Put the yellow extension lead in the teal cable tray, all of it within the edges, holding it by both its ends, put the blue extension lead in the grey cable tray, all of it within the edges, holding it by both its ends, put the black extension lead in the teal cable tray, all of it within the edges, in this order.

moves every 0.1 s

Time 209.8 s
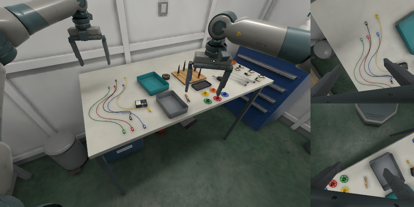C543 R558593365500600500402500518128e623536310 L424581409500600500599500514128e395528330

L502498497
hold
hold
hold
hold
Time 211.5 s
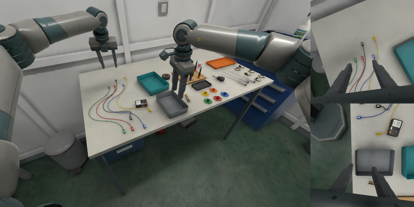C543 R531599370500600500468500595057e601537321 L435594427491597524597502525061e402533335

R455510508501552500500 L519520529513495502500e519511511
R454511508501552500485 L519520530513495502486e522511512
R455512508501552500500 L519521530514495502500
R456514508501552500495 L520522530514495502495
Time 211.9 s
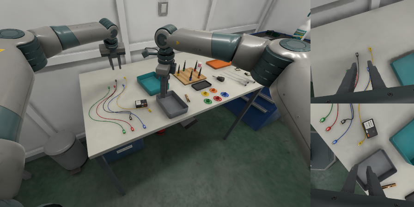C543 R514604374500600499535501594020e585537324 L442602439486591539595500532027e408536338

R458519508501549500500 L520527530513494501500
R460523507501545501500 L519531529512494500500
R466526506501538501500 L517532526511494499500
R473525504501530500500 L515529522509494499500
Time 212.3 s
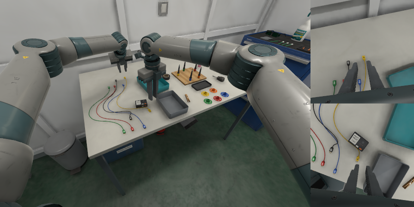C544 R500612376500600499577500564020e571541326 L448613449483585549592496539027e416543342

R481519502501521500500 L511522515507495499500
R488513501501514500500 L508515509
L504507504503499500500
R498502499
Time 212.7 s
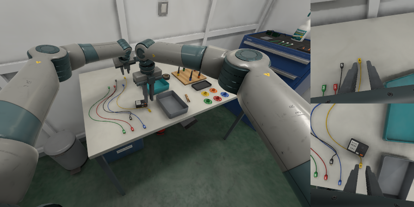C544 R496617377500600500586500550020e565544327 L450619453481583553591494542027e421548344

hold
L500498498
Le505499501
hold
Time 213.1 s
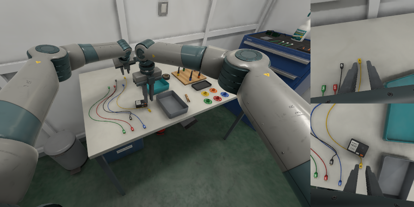C543 R496617377500600500586500551020e565544327 L450619453481583553591494542027e421548344

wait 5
R501498498
hold
hold
hold
R502502497 L499501500
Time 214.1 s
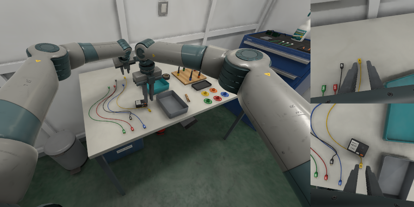C543 R496617377500600500586500551020e565544327 L450618453481583553591494542027e421547344

R502507496500500500504 L497504503499499499500
R502517494 L493510508498499499500
R502524493500499500503 L490515513497499498500
R503530492500498500500 L489520513497499499500
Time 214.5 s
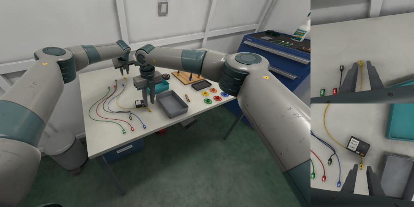C543 R496623375500600500586500551027e566547327 L447622457482584551590493543027e424550345

R503530493 L491523510497499499500
R503525495 L494519506
R501517496 L498514502
hold
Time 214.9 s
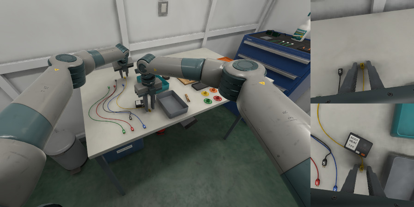C544 R497631374500600500585500552027e567552327 L445629459483586548590494544027e430557346

R500503498 L501502498
hold
hold
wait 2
R501500498 L499499499
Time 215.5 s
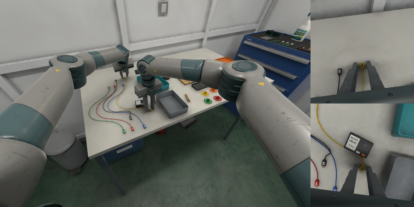C544 R497632374500600500585500552027e567553327 L445630460482586549590494544027e430557346

R501501498 L499501500
R502503497 L499503502
R502504498 L499503503
R502504497 L498503503
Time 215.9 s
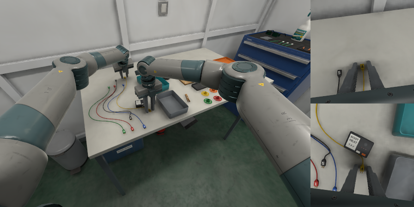C543 R497633373500600500585500552027e568553327 L445631461483586549590494544027e432559347

R502503497 L499503502
R501503497 L499503502
R501499499 L501498497
hold
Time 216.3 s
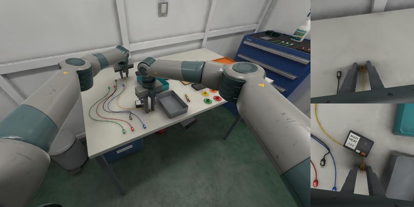C543 R497633374500600500586500552027e568554328 L444632462482586548590494544027e435560348

hold
hold
hold
hold
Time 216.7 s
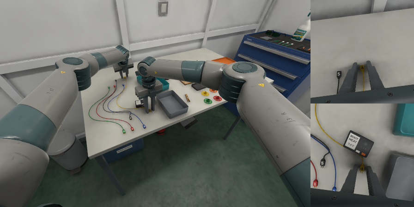C543 R497633373500600500585500552027e568553327 L444631461482586549590494544027e434559347

R500499499501500500473 L501499497500500500473
hold
hold
L500498497
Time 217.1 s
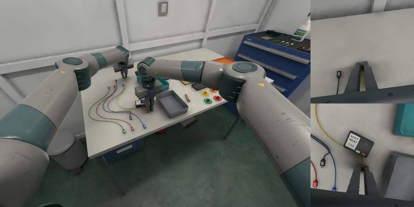C543 R497633373500600500585500552011e568553327 L445632461482586549590494544011e433559347

R501498499 L500497497
R501495500500499501500 L501494496500502501500
R500489502 L503489494499504502500
R499479505501497501500 L505479491497508503500
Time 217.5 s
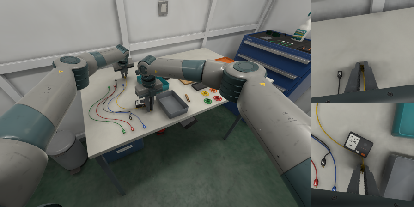C544 R497631374500600500585500553011e568553327 L445630461483586549591495541011e432558346

R498469508502495501500 L508469488495513505500
R498457512503493501500 L510457485493518506500
R497447515504492502500 L512449482492523508500
R497440517505492502500 L515442481491526509500
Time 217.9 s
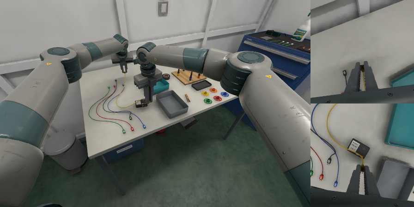C544 R496617379498600503580500560011e567546327 L448616456486588545598505520011e428551346

R497436519505491502500 L515438479491528509500e501465498
R497435519505490502500 L516436478491530509500
R497435521505489502500 L517436478491532509500
R498437523507488502500 L519439476490537510500
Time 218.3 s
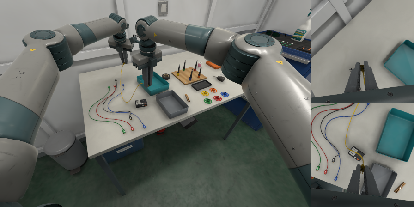C543 R494595386494599509573498569011e564535325 L454595450492592540597515484011e426538344

R501441525508487502500 L522443476490541510500
R505450526508486502500 L524452476490545510500
R508461526509485501500 L526463477491547510500
R511474526509485501500 L527476478492549509500e523489501
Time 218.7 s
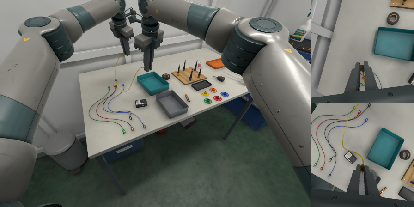C543 R495580394491598515562494578011e561527324 L461580444499595532578520441011e430530343

R513485526509485501500 L527485479493549508500
R515491526509485501500 L527491480494550506500
R515494526510485501500 L527494480495550505500
R515494525510486500500 L527495480496550503500
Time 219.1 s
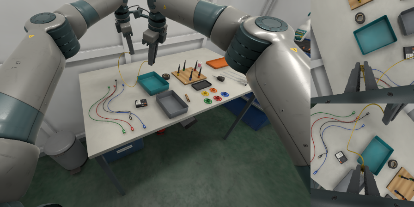C543 R499576404486596523547486587011e563527323 L470576437508597522530519407011e435528344

R516494525510486500500 L526495480497550502500
R515494525510486500500 L527495480499550501500
R515495525510485499500 L527496480500550500500e522501502
R515495525510486499500 L527496480501550499500
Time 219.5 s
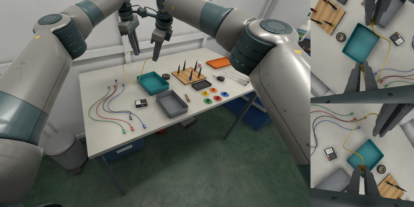C544 R504575414481593532530474592011e566528324 L480575431518598511466517408011e439529344

R515495525511486498500 L527495479502550497500
R516495524511486498500 L527495479503551496500
R516495524511486498500 L526496479504550495500
R515495524511486498500 L527496480505550493500
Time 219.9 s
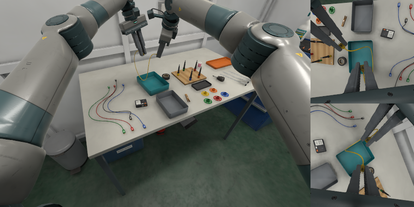C544 R509573423477589540514462592011e569530324 L489574425526597502421522443011e444529345

R515495525511487498500 L527496480505549492500
R514495523511488498500 L525496481506546491500
R513495521510489498500 L523496481506541492500
R512495517509491498500 L519497483506534493500
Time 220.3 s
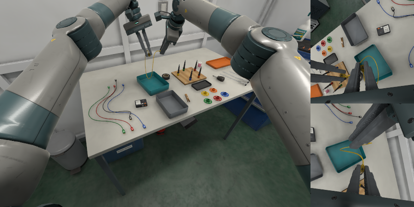C544 R513572432472584546500452587011e569532325 L497573420534594492406533492011e450531345

R509496512507493498500 L516497486505527493500
R506497508505495498500 L511498489504519495500
R504498504503497499500 L507498491503513496500
R502498501
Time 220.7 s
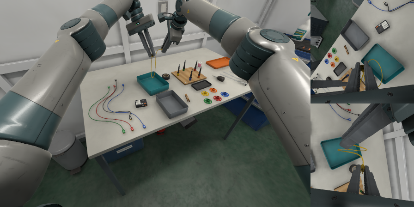C544 R515571435471582549494447585011e569533325 L501572418537592489409538514011e452531346

hold
hold
hold
hold
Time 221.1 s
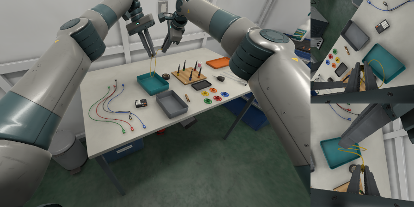C544 R515571436471582550494447584011e569533325 L501572418537592488409539516011e452531346

hold
R501499496
R501499495
hold
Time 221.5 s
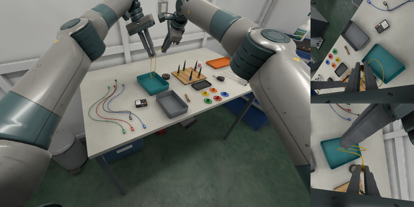C544 R515571435471582550494447584011e569533325 L501572418537592488409539516011e452531346

hold
hold
hold
R500503498 L500504496
R500508498 L501509496
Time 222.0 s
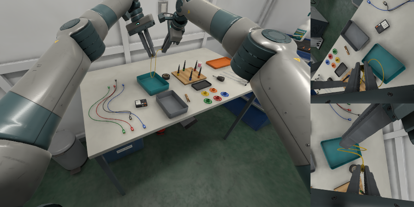C543 R515572435471582550494447584011e570533325 L501573418537592488409539516011e452532346

R500519499 L501519497e496509502
R499529499 L501529498
R498541500 L501541498
R498549500 L502549498
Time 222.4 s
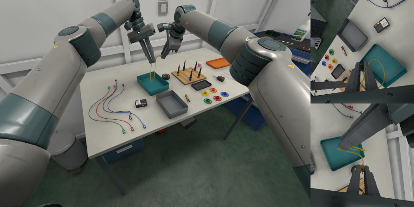C543 R515583436471582549494447584011e571538326 L501584418537592488409539516011e447536347

R497554499 L502554498
R498554498 L502554497
R498552496 L502552495
R499550495 L502550494
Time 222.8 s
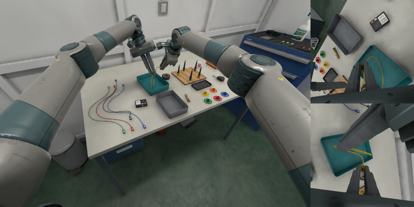C544 R514601436471582549494447584011e574548327 L502602417537592488409539516011e442548347

R499547495 L503547494e498527501
R499544495 L502544494
R499539496 L502540495
R499537496 L502536496
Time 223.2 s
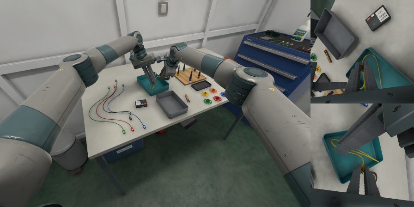C544 R513617435471582550494447584011e575557327 L502618416537592488409539516011e439557347

R500533497 L501533497
R500530497 L501530498
R501523497 L501524498
R501516497 L501517498
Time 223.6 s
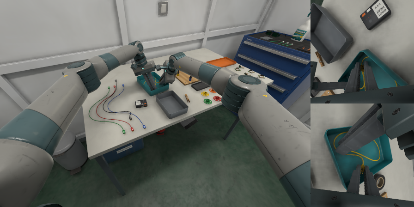C544 R513627435471582550494447584011e574564326 L503628416538592488409539516011e439563347

R501508498
L500502497
hold
hold
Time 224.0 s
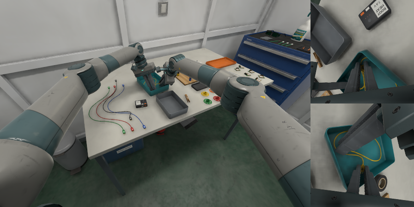C544 R513629435471582550494447584011e574565326 L502630416537592488409539516011e439565347

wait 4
R501498498
hold
hold
R501498498500500500510 L501499498500500500510
hold
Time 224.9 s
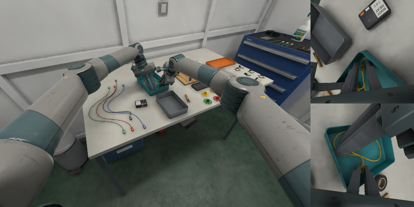C544 R513629435471582549494447584011e574565326 L502630416537592488409539516021e439565347

hold
hold
hold
hold
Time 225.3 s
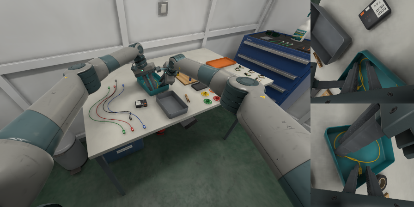C544 R513629435471582549494447584021e573565326 L503630416538592488409539516021e439565347

R501496497 L499496499
R502493495 L498493499
R505487490 L495485500
R508479485 L492476501
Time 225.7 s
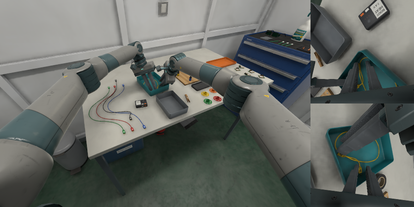C544 R513627434471582550494447584021e576564326 L502628416538592488409539516021e439564347

R510471480 L488467502e502481502
R513465478 L485460503e502475502
R513464476 L484459503e504475502
R513464477 L485460503e507480502
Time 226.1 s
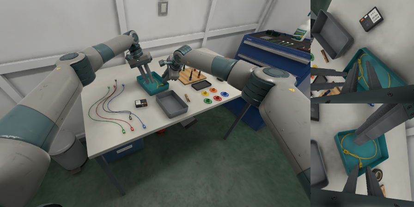C544 R517616428471582550494446584021e588556325 L497616418538592488409539516021e436556347

R510470480 L488467502e509484501
R508478486 L491475501
R504487491 L495485499
R503493495 L498492499
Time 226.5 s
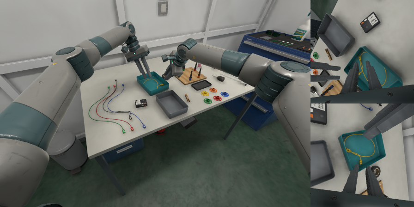C543 R520608423471582550494446584021e595551324 L493607419538592488409539516021e436551347

hold
L500498498
hold
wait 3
R500499499 L500499497
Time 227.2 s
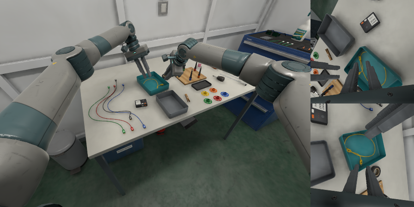C544 R520608422471582549494447584021e595551323 L493606419538592488409539516021e437551347

hold
hold
hold
R500499497 L500499498499498501500
R498500494499502501500 L498499498498494502500
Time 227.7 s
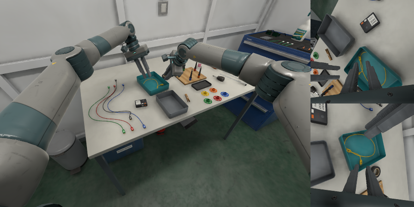C544 R520608422471582549494447584021e595551323 L493606419537592488409539515021e436551347

R496500489497504501500 L495500499496488504500
R494500484495506502500 L492500500494481505500
R491499477493508502500 L489500501492472507500
R490500472491511503500 L486500502490464508500
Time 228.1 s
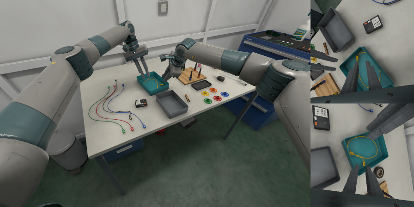C544 R518608418472584547500451587021e595550323 L490607420535593489406534495021e436550347

R488500467490513503500 L484501502488458509500
R486500464489514503500 L482501502487454510500e502495499
R485500462489515503500 L481502503487451510500e502494500
R484501462488516503500 L480501503488450510500
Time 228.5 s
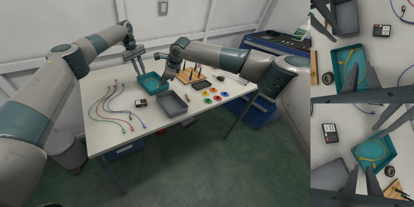C544 R514608407477588541516462591021e594547323 L485607421529595492420520444021e434548347

R484501462489516503500 L480501504489449509500
R484501462489516503500 L480502503490449509500
R485500462489516502500 L480502504491448509500
R486500462489516501500 L481501503491448509500e503495500
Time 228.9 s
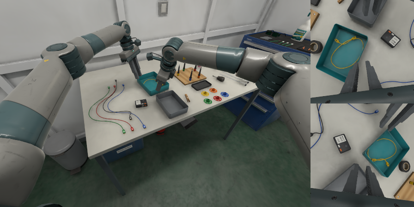C543 R508609394481592533534475590021e592545324 L478609423523597495465504406021e431548346

R485500462489516501500 L481501503492448508500
R485501462489517501500 L481501503493448507500
R485501462490517501500e485494503 L481501504494448507500
R485501462490517500500 L481501504495448507500
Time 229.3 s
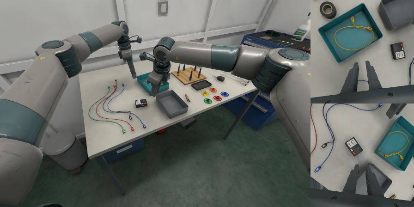C543 R503610381486596524552486584021e588543325 L471609425516599498526494404021e429546346

R485501462490517499500 L481501504495448506500
R485501462490517499500 L481501503496448506500
R485501462491517499500 L480502503497448505500e501499500
R485501462491517499500 L480502503498447505500e501497500
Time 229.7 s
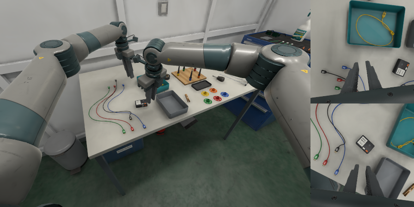C543 R499611370490598517566494575021e583541325 L465610426510599501572493431021e427545345

R486503462491518498500 L479504504500447504500e499498501
R486506464491518498500 L479506504500448504500e501501500
R487511467492517497500 L477511505501450504500e501505500
R489515471493515497500 L476514505501454503500e501509501
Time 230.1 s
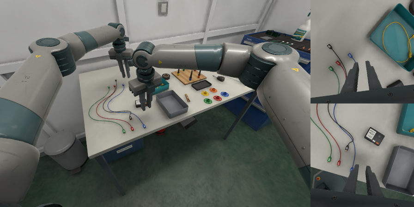C543 R493612357496600508582499558021e577540326 L457612429503600504600497493021e425544345

R491516476494513498500 L478515504502461502500e500509502
R493513481495510498500 L482513503502468502500
R495509486497507499500 L488508502502478501500
R497505490498505499500 L493504500501485501500
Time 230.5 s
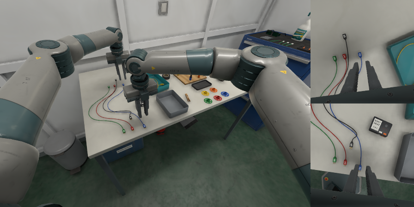C544 R491617350499600502589500546021e573542326 L450617430498600506594500533021e424545344

L496501499
hold
hold
L501499498
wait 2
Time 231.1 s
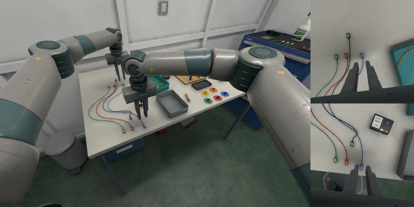C543 R490618349500600501590500544021e572543326 L449618431497600506592500539021e424546345

R500502499500499500500 L501501498
R500505500500498500500 L501505497500502500500
R499512502500496500500 L502511496500504500500
R498518504500495500500 L502517495500507500500
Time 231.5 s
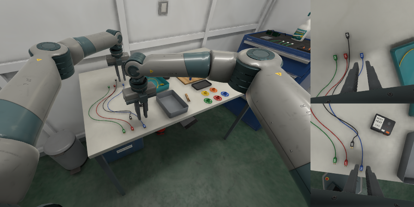C543 R490620350500600501588500547021e572544327 L449620430498600506593500537021e423547345

R497524504500494500500 L503523495501508500500
R497526504500494500500 L502525496501508500500
R498524503 L502524496
R500521501 L501520497
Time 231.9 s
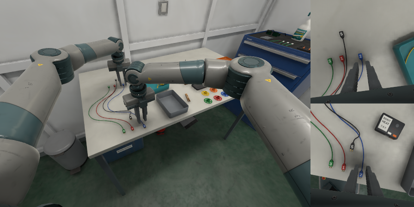C543 R489628351500600500586500552021e570549327 L450628429498600507596500529021e422551344

R501516500501499500500 L501515498500501500500
R501511499 L501510498
hold
R500502499
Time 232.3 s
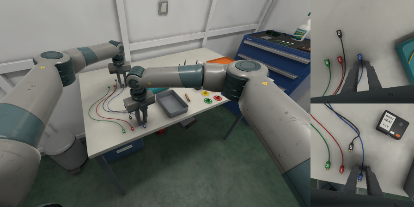C543 R489633351500600501585499552021e569552327 L450632429498600507596500528021e422554344

hold
hold
R500501499500500500479 L500501498500500500479
hold
R501501499500500500500
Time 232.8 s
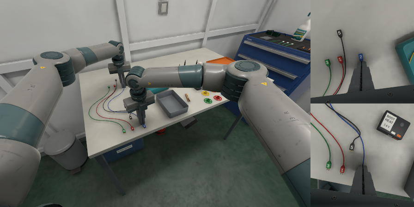C543 R488633351500600501585500553002e569552328 L450632429498600507596499528002e421554345

hold
hold
R504500502 L502497498
R506499504 L502492497
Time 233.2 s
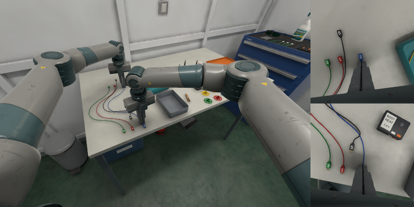C543 R488633352500600500585500553002e569553328 L450632429498600507596500528002e422554345

R510497509 L503480496e502488501
R512495514 L504468495
R515493517 L505457493
R517492520 L506452492
